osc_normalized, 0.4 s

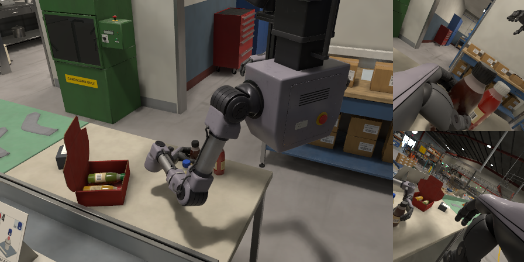R 533 -227 401, 8 44 -89, 34 83 44, 60, tips 15 9 124, 24 84 125, 5 84 125, -14 84 122, -36 85 110. L 401 154 107, -40 -84 -36, -90 43 0, 44, tips 15 -18 124, 23 -76 125, 5 -77 125, -14 -78 122, -33 -72 109. Base. Camera -730 755 966, 77 -41 -49, -48 -88 -1

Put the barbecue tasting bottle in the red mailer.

[0.000, 0.000, 0.000, 0.000, 0.000, 0.000, -0.25, 0.000, 0.000, 0.000, 0.000, 0.000, 0.000, 0.000, 0.000, 0.000, 0.000, 0.000, 0.000, 0.000, 0.000, 0.000, 0.139, 0.494, 0.196, 0.445, -0.277, -0.063, 0.39, 0.000, 0.000, 0.000, 0.000, 0.000, 0.000, 0.000, 0.000, 0.000, 0.000, 0.000, 0.000, 0.000, 0.000, 0.000, 0.000, 0.000, 0.000]
